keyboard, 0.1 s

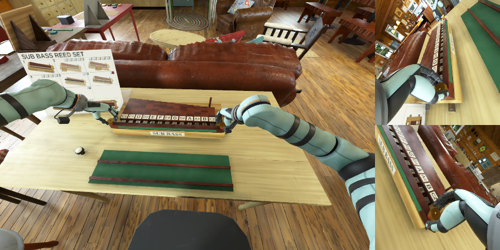R 145 440 338, 0 100 0, -32 0 95, 36, tips 12 15 104, 20 63 105, 5 64 105. L -341 439 365, 0 100 0, -87 0 -49, 17, tips 19 -25 104, 20 -55 105, 5 -54 104. Base. Camera 1333, -1 79 61, 100 1 0

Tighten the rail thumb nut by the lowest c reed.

L> x15 thumb 10 15 10 index 2 -8 3 middle 0 -6 4
